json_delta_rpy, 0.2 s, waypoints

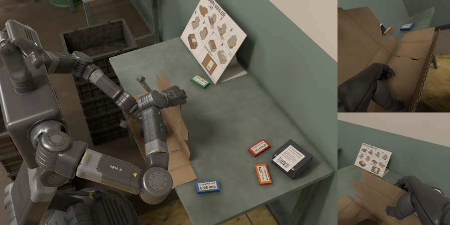R 485 -25 267, 11 45 -89, 98 10 18, 42, tips 15 18 125, 21 75 126, 4 75 125, -12 76 122, -27 78 109. L 408 14 17, 2 -2 -100, -80 60 -2, 74, tips 14 -1 124, 21 -89 125, 4 -90 124, -12 -91 122, -27 -91 108. Base. Camera 72 -1005 1415, 25 60 -76, 91 -41 -3

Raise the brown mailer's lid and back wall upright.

{"right": {"position": {"x": 1.8, "y": 39.5, "z": 6.6}, "rotation": {"roll": -7.9, "pitch": -2.6, "yaw": -0.4}, "thumb": {"thumb_x": 0.1, "thumb_y": -0.1, "thumb_z": 0.0}, "index": {"index_x": 1.0, "index_y": 0.0, "index_z": -1.0}, "middle": {"middle_x": 0.0, "middle_y": -0.4, "middle_z": -0.4}, "ring": {"ring_x": 0.0, "ring_y": 0.1, "ring_z": 0.0}, "little": {"little_x": 0.1, "little_y": -0.1, "little_z": 0.0}}, "left": {"position": {"x": -1.7, "y": 3.3, "z": -10.6}, "rotation": {"roll": 0.5, "pitch": 0.4, "yaw": 0.3}, "grip": 0.74, "thumb": {"thumb_x": 0.9, "thumb_y": -4.0, "thumb_z": 0.3}, "index": {"index_x": -0.2, "index_y": -0.7, "index_z": 0.0}, "middle": {"middle_x": 0.5, "middle_y": -0.5, "middle_z": 0.7}, "ring": {"ring_x": 0.0, "ring_y": -0.3, "ring_z": 0.0}, "little": {"little_x": -0.9, "little_y": -1.0, "little_z": -0.6}}, "base": {"forward": 0.0, "left": -0.2, "turn_left": 0.0}}
